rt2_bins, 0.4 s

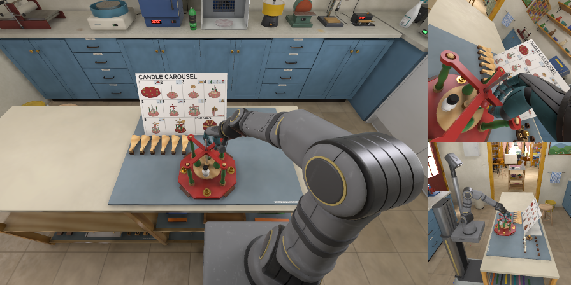R 431 167 179, -2 3 -100, 70 71 1, 21, tips 12 23 104, 20 56 105, 6 56 105. Base. Head 0 52. Camera 15 159 721, 62 0 -78, 0 -100 0

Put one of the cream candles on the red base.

0 131 126 149 129 127 132 185 128 128 128 128 129 128 128 128 128 128 128 128 128 128
